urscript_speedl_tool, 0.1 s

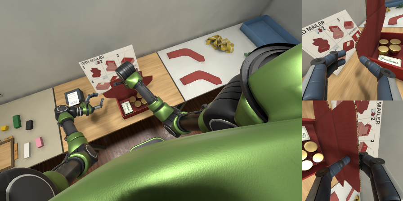R -163 715 461, -28 71 65, -29 -71 65, 6, tips 0 -15 145, 12 8 147, -12 8 148. L -365 824 365, 41 37 83, 78 33 -54, 32, tips 0 25 146, 12 -24 147, -12 -24 147. Base. Camera 1024, 0 92 39, 100 0 0

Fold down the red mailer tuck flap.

speedl(in_tool([0.000, 0.000, 0.000, 0.00, 0.00, 0.00]), a=5) # right
rq_move(255) # right
set_thumb([0.000, 0.050, -0.020]) # right
set_index([0.000, -0.033, -0.015]) # right
set_middle([0.000, -0.028, -0.009]) # right
speedl(in_tool([0.000, 0.000, 0.000, 0.00, 0.00, 0.00]), a=5) # left
rq_move(189) # left
set_thumb([0.000, 0.000, 0.000]) # left
set_index([0.000, 0.000, 0.000]) # left
set_middle([0.000, 0.000, 0.000]) # left
set_base([0.000, 0.000, 0.00])
